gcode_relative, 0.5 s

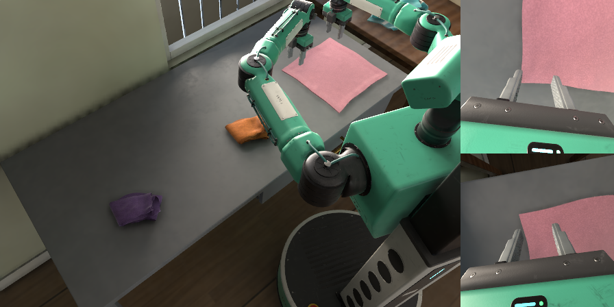R 810 -211 822, -1 -10 -99, -93 -37 4, 50. L 720 5 820, -5 -1 -100, -93 -37 5, 50. Base. Camera -300 597 1842, 54 -16 -83, -31 -95 -2

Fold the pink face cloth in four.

T1 G91 G1 X2.4 Y0.6 Z-0.3 A-0.1 B-0.1 C-0.6 S49.8
T2 G91 G1 X1.6 Y-1.6 Z-1.7 A0.3 B0.1 C-0.2 S49.6
